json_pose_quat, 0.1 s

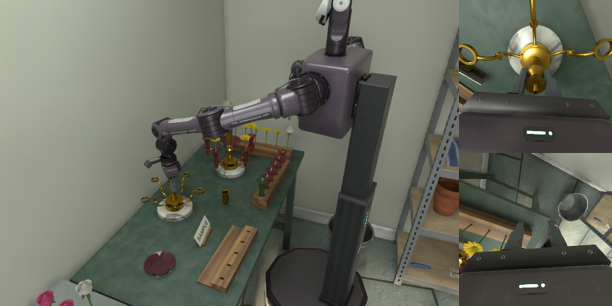R 373 -447 191, 0 0 -100, -78 -62 0, 44. L 578 366 132, 0 0 -100, 84 -54 0, 32. Base. Camera -299 1187 984, 49 -71 -51, -83 -56 -3
{"right": {"position": [0.373, -0.447, 0.191], "rotation": [0.000, 0.901, -0.434, -0.001], "gripper": 0.044}, "left": {"position": [0.578, 0.366, 0.132], "rotation": [0.001, 0.877, 0.481, 0.000], "gripper": 0.032}, "base": [0.000, 0.000, 0.000]}

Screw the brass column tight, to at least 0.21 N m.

{"left": {"position": [0.578, 0.366, 0.133], "rotation": [0.000, 0.965, 0.263, -0.001], "gripper": 0.028}}
